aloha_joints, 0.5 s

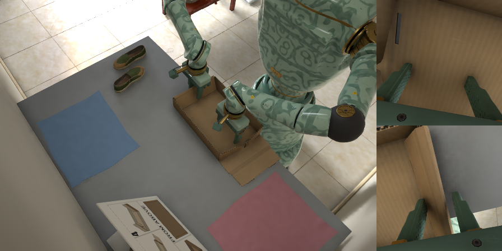R joints 98 31 -94 106 -128 100 -134, 487 -105 32, 0 1 -100, -3 -100 -1, 38. L joints 107 26 -110 103 113 -85 100, 492 93 15, 1 0 -100, -2 -100 0, 80. Torso joints 211. Base. Camera 941 428 926, -33 -41 -85, -80 60 2
[1.870, 0.450, -1.912, 1.793, 1.972, -1.482, 1.751, 0.73, 1.703, 0.539, -1.649, 1.844, -2.238, 1.754, -2.340, 0.35, 0.211, 0.000, 0.000, 0.000]

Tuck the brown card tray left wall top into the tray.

[1.852, 0.448, -1.917, 1.783, 1.954, -1.472, 1.743, 0.73, 1.705, 0.535, -1.653, 1.837, -2.239, 1.757, -2.340, 0.30, 0.210, 0.000, 0.000, 0.000]
